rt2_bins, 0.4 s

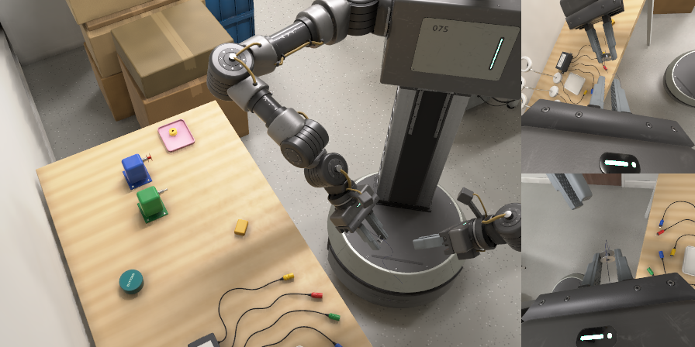R 569 -135 229, 32 66 -68, 90 -44 0, 24. L 587 -46 278, -7 -75 -66, -67 52 -52, 13. Camera 1253 -224 1383, -57 -15 -81, -20 98 -3

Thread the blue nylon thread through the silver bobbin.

0 128 128 128 128 128 128 217 128 128 128 128 128 128 225
